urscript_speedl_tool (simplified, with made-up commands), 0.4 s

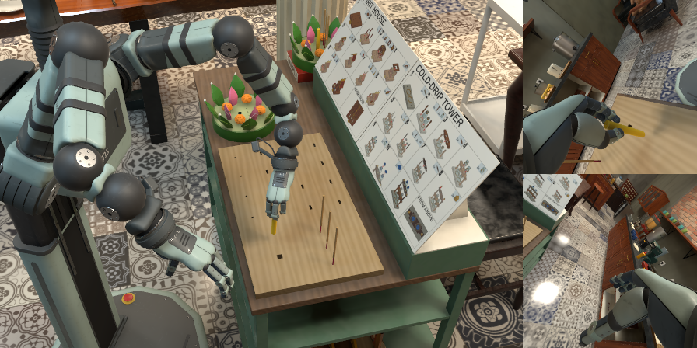R -116 776 587, 0 100 0, 97 0 -24, 81, tips 13 -10 103, 18 89 104, 3 90 105, -11 90 102. L 14 1078 1014, 0 100 0, 23 0 97, 7, tips 13 -30 104, 20 -49 105, 5 -50 106, -8 -34 53. Base. Camera 1214, -1 68 73, 100 2 0

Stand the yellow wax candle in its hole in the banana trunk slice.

right: speedl(in_tool([0.002, 0.000, 0.000, 0.00, 0.00, 0.00]), a=5)
right: rq_move(0)
right: set_thumb([0.000, 0.000, 0.000])
right: set_index([0.000, 0.000, 0.000])
right: set_middle([0.000, 0.000, 0.000])
right: set_ring([0.000, 0.000, 0.000])
left: speedl(in_tool([0.096, 0.210, -0.051, 0.00, 0.00, 0.00]), a=5)
left: rq_move(255)
left: set_thumb([0.000, 0.000, 0.000])
left: set_index([0.000, 0.000, 0.000])
left: set_middle([0.000, 0.000, 0.000])
left: set_ring([0.000, 0.000, 0.000])
set_base([0.000, 0.000, 0.000])
